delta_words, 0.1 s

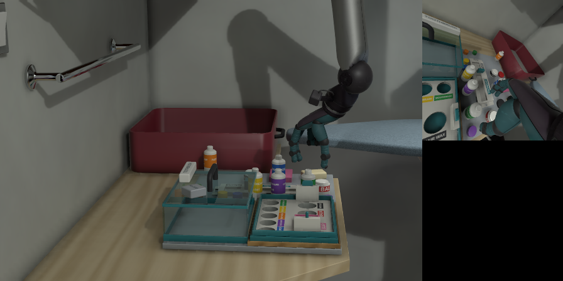R 228 427 1617, 0 100 0, -66 0 75, 69, tips 15 5 125, 24 89 126, 6 89 125, -10 41 66, -21 39 60. Base. Camera 541, 0 23 97, 100 2 0

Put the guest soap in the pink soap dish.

R right 13 down 15 away 68 cw 12 close 1t500499500i500500500m500500500l500500500
